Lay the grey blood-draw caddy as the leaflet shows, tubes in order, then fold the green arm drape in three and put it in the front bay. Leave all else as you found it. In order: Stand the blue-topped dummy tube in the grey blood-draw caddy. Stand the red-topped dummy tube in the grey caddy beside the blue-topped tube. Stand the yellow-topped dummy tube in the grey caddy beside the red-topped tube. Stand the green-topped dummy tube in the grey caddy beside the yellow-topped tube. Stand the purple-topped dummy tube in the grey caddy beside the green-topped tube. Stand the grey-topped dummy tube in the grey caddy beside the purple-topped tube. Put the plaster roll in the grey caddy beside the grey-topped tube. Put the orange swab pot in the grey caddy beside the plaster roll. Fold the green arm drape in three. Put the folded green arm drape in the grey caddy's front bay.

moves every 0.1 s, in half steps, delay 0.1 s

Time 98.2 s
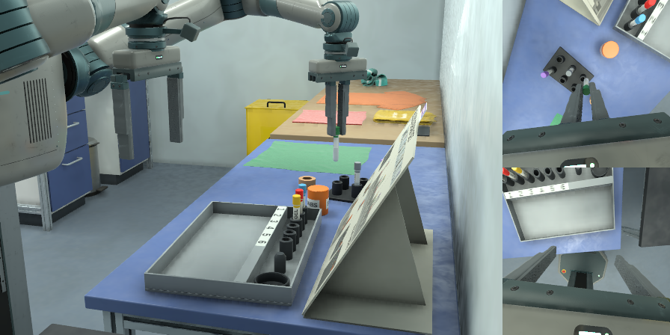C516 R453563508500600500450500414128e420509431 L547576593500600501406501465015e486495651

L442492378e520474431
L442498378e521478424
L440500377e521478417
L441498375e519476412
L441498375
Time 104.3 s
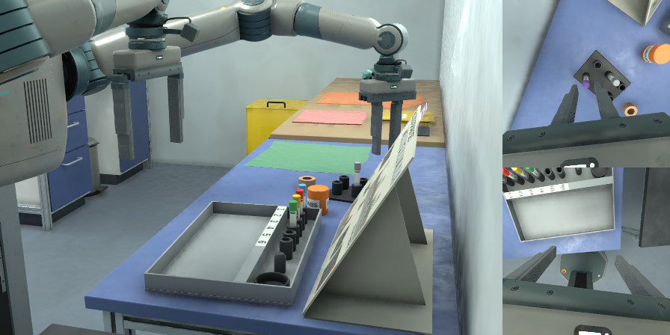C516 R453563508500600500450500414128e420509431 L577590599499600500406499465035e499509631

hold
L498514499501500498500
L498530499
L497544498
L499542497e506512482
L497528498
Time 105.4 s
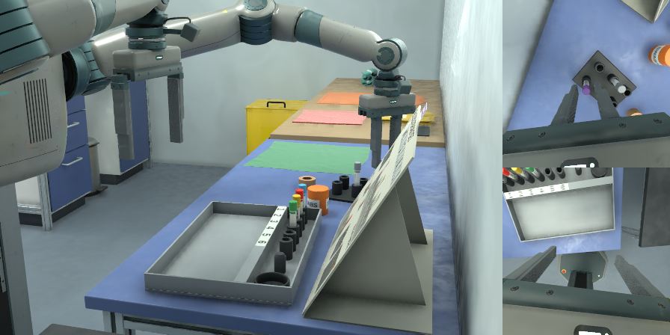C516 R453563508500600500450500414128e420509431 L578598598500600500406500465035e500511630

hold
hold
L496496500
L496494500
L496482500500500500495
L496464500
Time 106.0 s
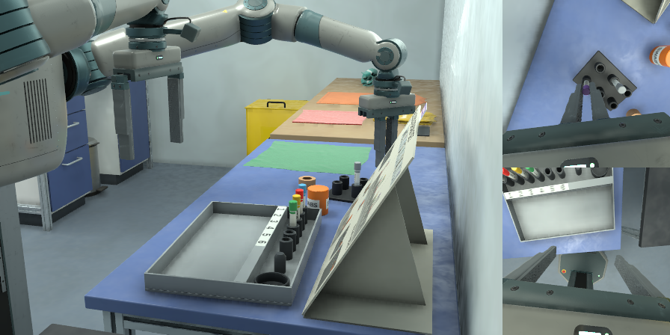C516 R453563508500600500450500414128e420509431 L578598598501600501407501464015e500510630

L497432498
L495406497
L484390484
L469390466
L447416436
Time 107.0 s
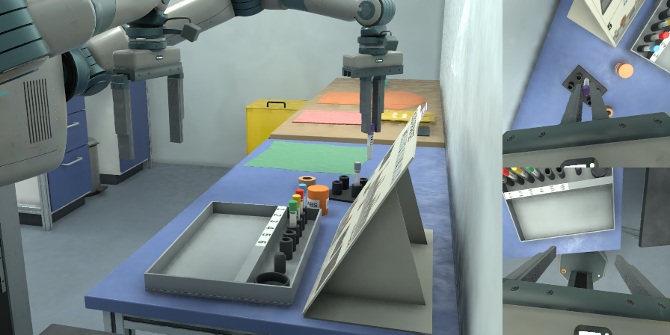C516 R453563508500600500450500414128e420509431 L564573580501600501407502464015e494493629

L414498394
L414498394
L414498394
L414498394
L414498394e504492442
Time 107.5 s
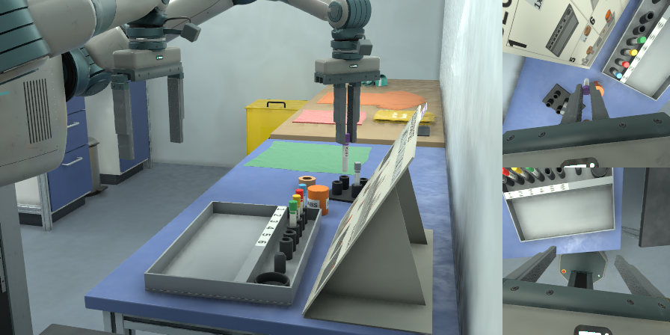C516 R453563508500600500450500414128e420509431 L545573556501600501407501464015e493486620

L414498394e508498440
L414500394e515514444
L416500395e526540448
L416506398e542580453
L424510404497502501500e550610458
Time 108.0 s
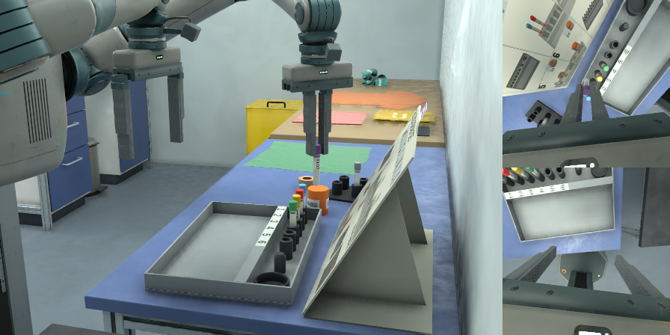C516 R453563508500600500450500414128e420509431 L527573532501600501407501464015e494485608

L444508433e540594468
L471502467497500501500e522556483
hold
L496496500
hold
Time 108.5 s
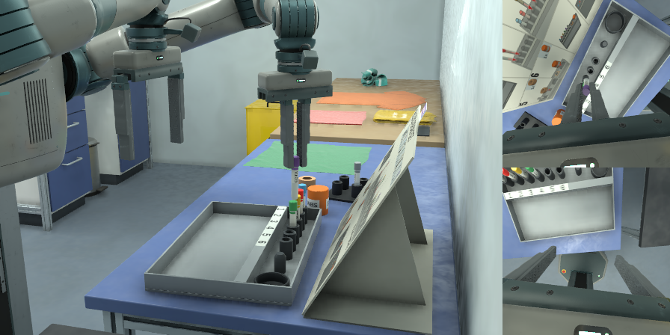C516 R453563508500600500450500414128e420509431 L517575519501600500407501464015e501500603

hold
hold
hold
L497498501
L497498505 B500500499
L499498509500498500500 B500500497
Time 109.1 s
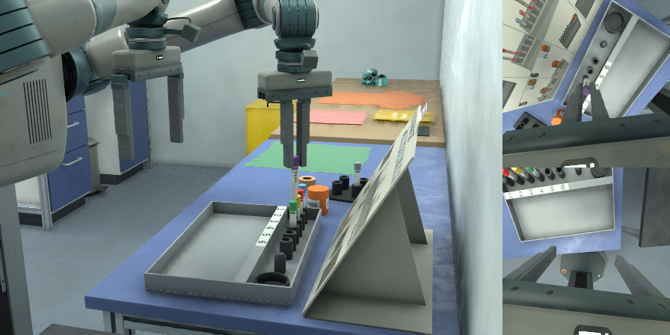C516 R453563508500600500450500414128e420509431 L517575519501600500407500464015e501500603

L501498514 B500500494
L502498520500496500500 B500500492
L504498525500496500500 B500500491
L503496530500494500500 B500500489
L505496535500494500500 B500500487
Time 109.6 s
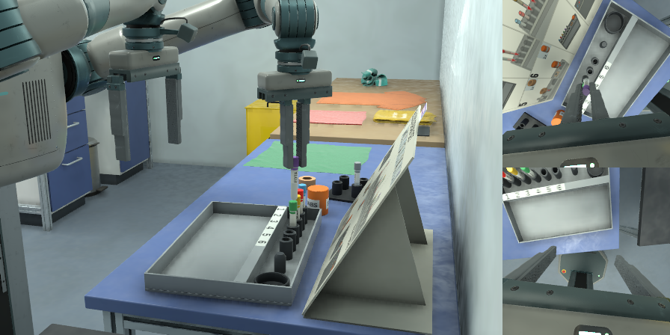C516 R452563506500600500448500415128e417509430 L517575519500600500406500465015e502501603

L507496539501492498500 B500500485
L509498545501492498500 B500500484
L508498549500492500500e502510540 B500500482
L509498552500490500500e501514545 B500500481
L509498556502490501500 B500500480
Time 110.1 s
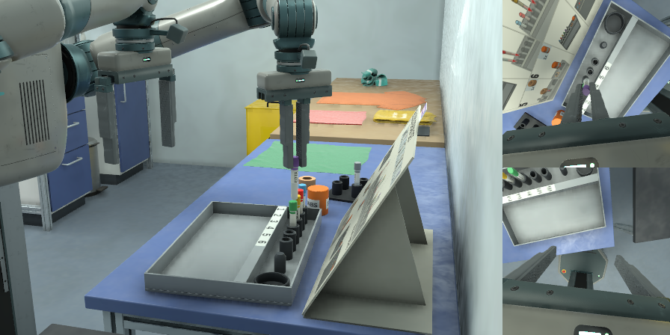C516 R449563500500600500443500418128e410509426 L517575518501600500406501465015e504500603

L509498559502490501500 B500500479
L511498560500490500500 B500500478
L512496563500488500500 B500500477
L513498565500488500500 B500500477
L512498567502488501500 B500500477
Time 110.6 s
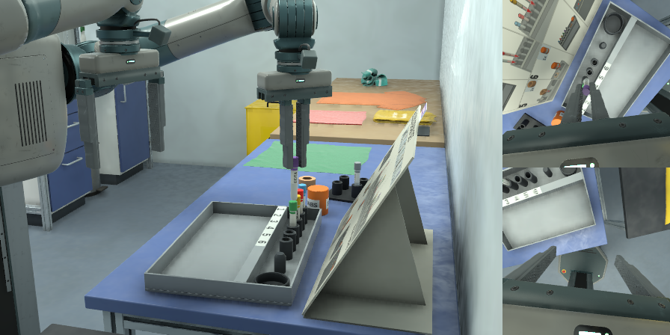C516 R444563493500600500436500423128e399509422 L517575518501600499406500465015e507502603

L512498567501488498500e498516559 B500500476
L512496567501488498500 B500500476
L512498567501488498500 B500500476
L512498567502488501500 B500500477
L513498565502488501500 B500500477
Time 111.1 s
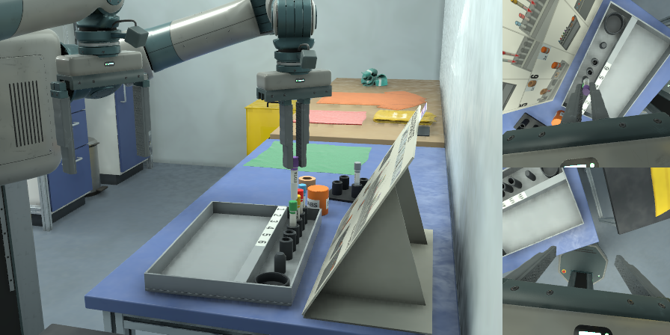C516 R438563485500600500430500429128e386509419 L517575518501600500406501465015e511505603

L513498565500490500500 B500500477
L510498562500490500500 B500500478
L509496559500490500500e495522553 B500500480
L509496556500490500500 B500500481
L510498554500490500500 B500500481
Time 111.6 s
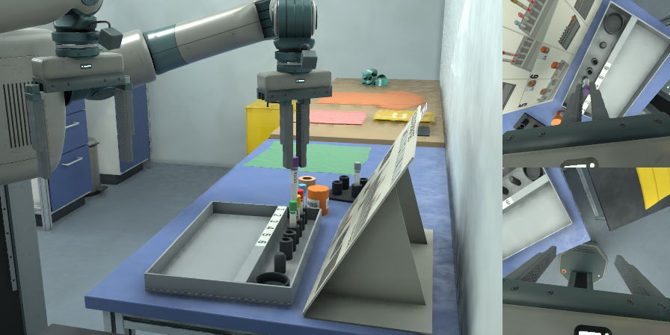C516 R431563478500600500424500435128e374509417 L517575519501600500406500465015e513508604

L508498549500490500500 B500500483
L507498543503492499500 B500500485
L506496541503494499500 B500500486
L507498536501494498500 B500500487
L505498531500494500500 B500500489
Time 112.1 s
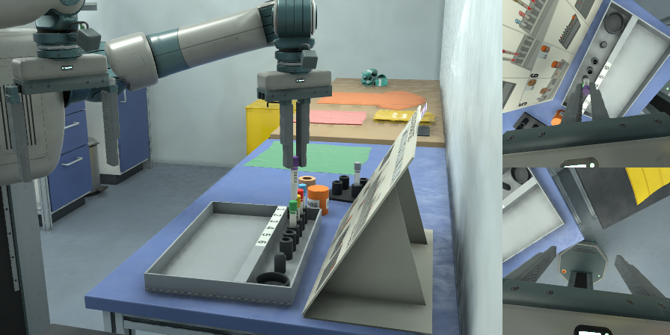C516 R426563473500600500420500440128e365509416 L517575519501600500407501465015e515511604

L504498525 B500500492
L502496520500496500500 B500500494
L501498514 B500500495
L498498511
hold
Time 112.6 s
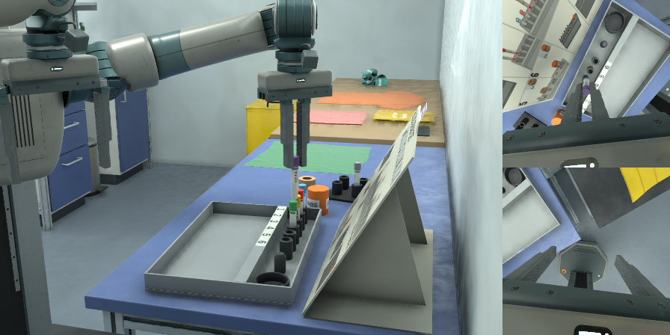C516 R423563471500600500418500442128e361509415 L517575519501600500407501464015e515513604

hold
hold
hold
L490498489e500486488
L483502478e500474477
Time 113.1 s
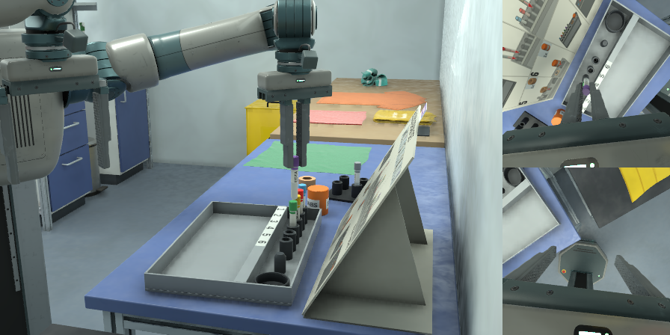C516 R423563471500600500418500443128e361509415 L517575520501600500407501464015e515514605

L481528477500502500500e499470474
L485556482e499476478
L491564492499500502500e499486486
L495552497e501494491
L497528501
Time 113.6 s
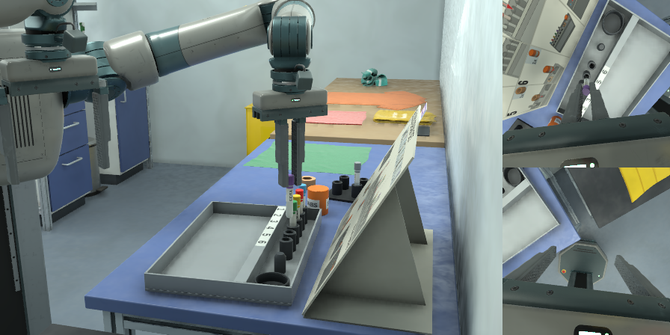C516 R423563471500600500418500443128e361509415 L514584516500600500407500465015e515509601

hold
hold
hold
L498504499
L498516499
L498534499e502498485
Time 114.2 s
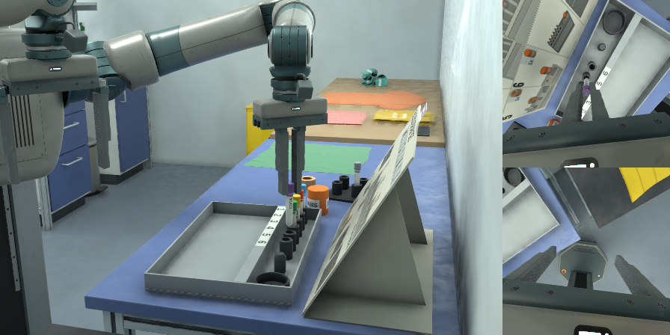C516 R423563471500600500418500443128e361509415 L515587516500600500407500464015e515509600

L498548499e501494482
L497552501
L497546501
L497528501
L497512501
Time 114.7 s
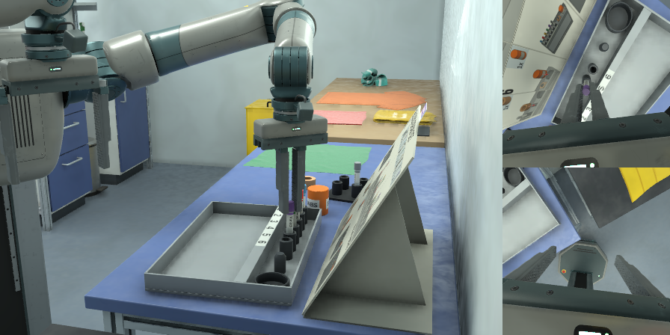C516 R423563471500600500418500443128e361509415 L515597516500600500407500464015e515509598

hold
hold
hold
L497498501501500498521
hold
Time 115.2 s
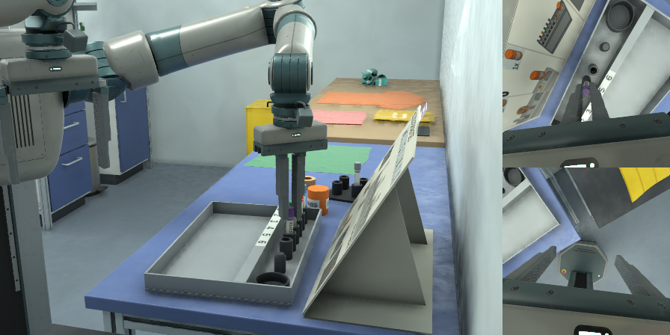C516 R423563471500600500418500443128e361509415 L515599516500600500407500464016e516509598

hold
hold
L497488501
L497474501
L504454509
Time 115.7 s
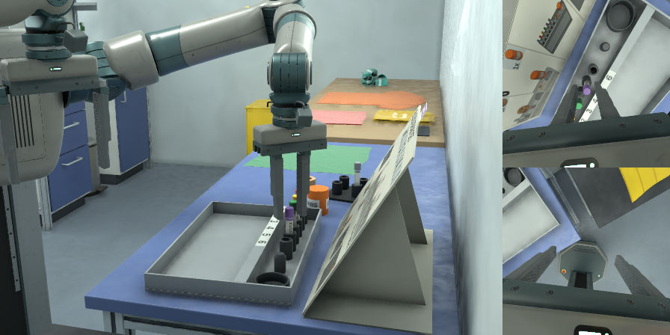C516 R423563471500600500418500443128e361509415 L515597516500600500407500464036e515508598

L513436526
L529436554
L546456583
L559480604e484564598
L566496613e482580598
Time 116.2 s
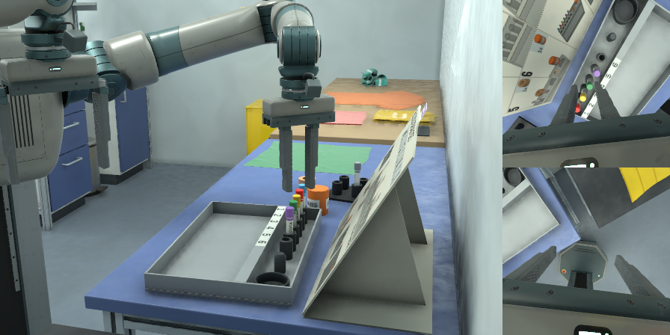C516 R423563471500600500418500443128e361509415 L521587526500600500407500464036e513510608

L567502616e479590592
L567502616
L567502616
L567502616
L568504617
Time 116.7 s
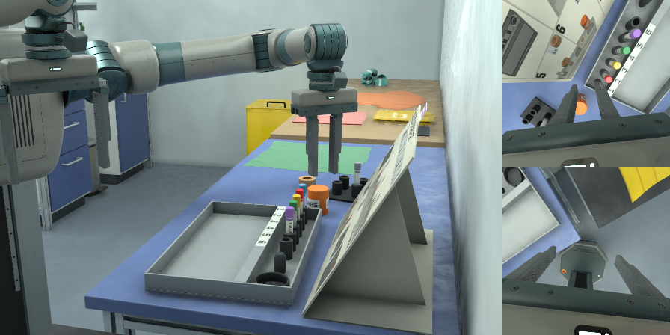C516 R423563471500600500418500443128e361509415 L536588551500600499407500464036e508530629

L567504618503500499500
L567504618
L567502618
L566502613
L562502608e482528519
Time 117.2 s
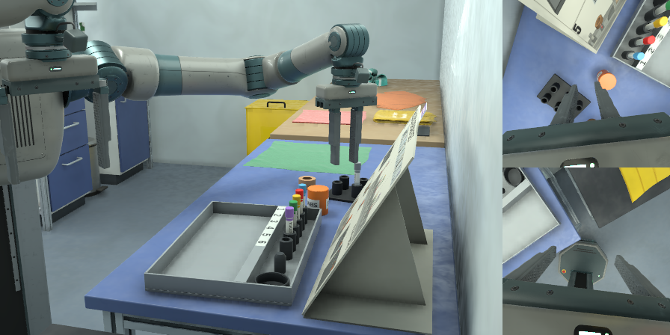C516 R423563471500600500418500443128e361509415 L551589576499600499406499465036e501547639

L553500591
L540500570
L525498545
hold
hold
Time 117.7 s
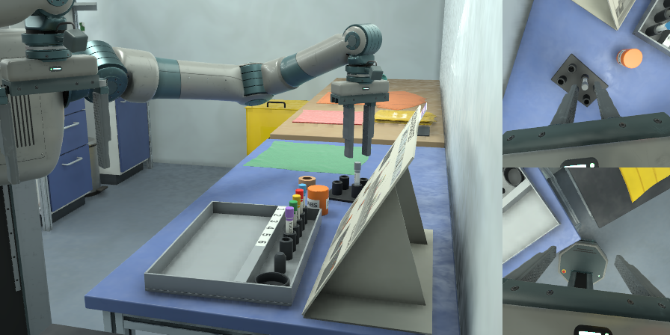C516 R423563471500600500418500443128e360509415 L560590593500600500407500464036e498552642

L499496502
hold
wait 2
L497506501
L497516501
L497530501
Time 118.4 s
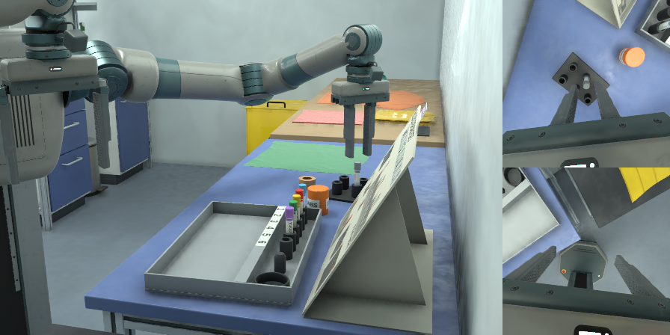C516 R423563471500600500418500443128e361509415 L561590593500600500407500464036e498552642

L497536501
L497536501
L496528502
L497516501
hold
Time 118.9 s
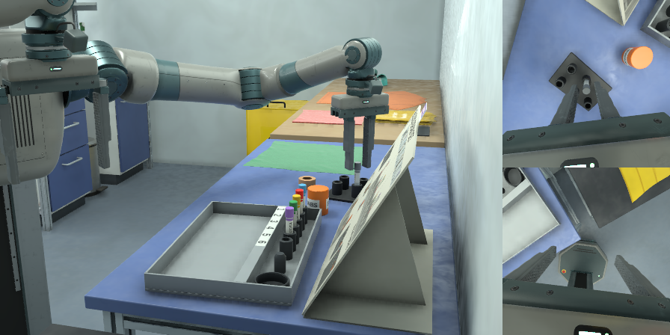C516 R423563471500600500418500443128e361509415 L561598593500600501407500464036e497555643

hold
hold
L497496501498500499476
hold
hold
hold
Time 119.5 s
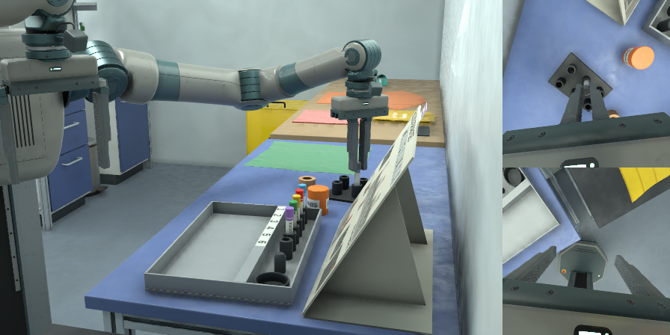C516 R423563471500600500418500443128e361509415 L561598593500600500407500464015e496556644

L497496501
L497484501500500500495
L497466501
L497436501
L496414500
L492410493
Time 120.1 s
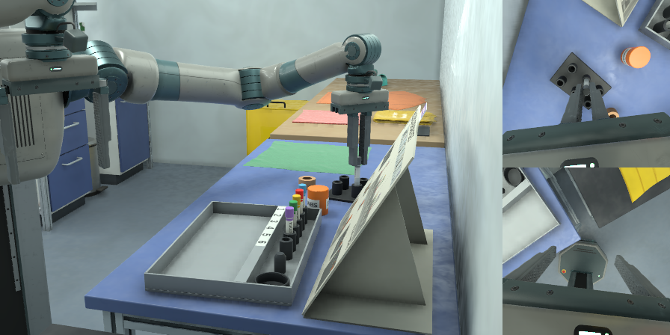C516 R423563471500600500418500443128e360509415 L561594593500600500407500464015e497555643

L488420486e519446488
L486430480502500501500e513440494
L476438463e514438492
L460452435e515452483
L445468408e519458479
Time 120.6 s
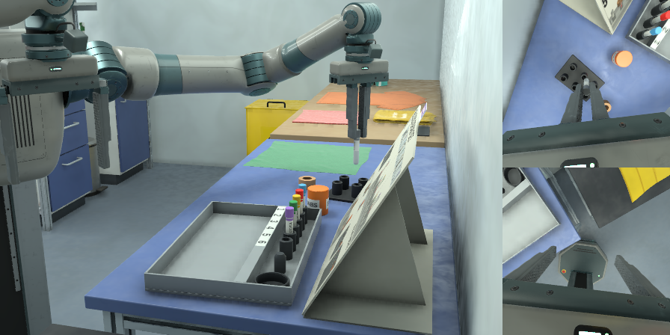C516 R423563471500600500418500443128e360509415 L559577590500600500407500464015e500544641

L435482393
L431492388
L431496388
L431498388
L431498388
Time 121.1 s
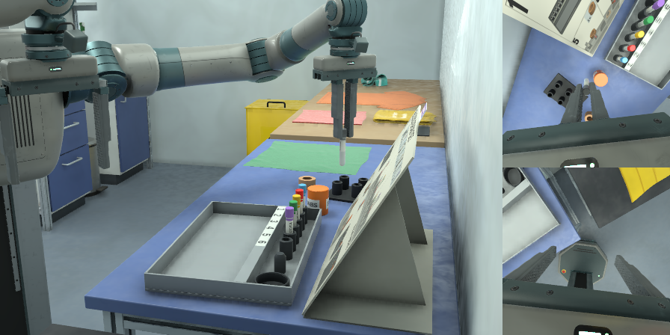C516 R423563471500600500418500443128e361509415 L546573567501600501407501464015e505535635

L430498387
L430498387
L432498386
L432498386
L432498386
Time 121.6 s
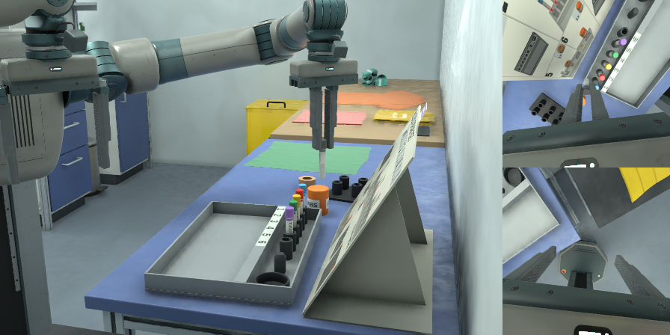C516 R423563471500600500418500443128e361509415 L532573542500600501407501464015e511523622

L431498388
L431500388
L433508389
L440526400e507452405
L456554425e503464423
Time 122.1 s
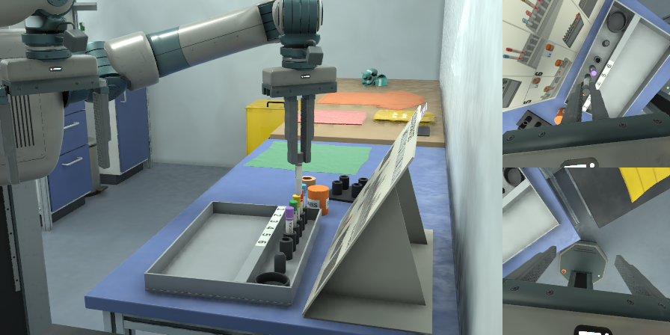C516 R423563471500600500418500443128e361509415 L518573518500600501407501465015e514508602

L473568454e502480445
L487564479e499486469
L495544493e498488483
hold
L497504501
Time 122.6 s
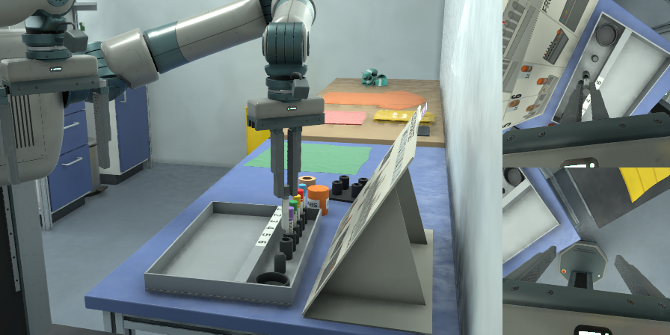C516 R423563471500600500418500443128e361509415 L512586507500600500407500464015e515502590

hold
hold
hold
L500506500
L501516498
L501536498
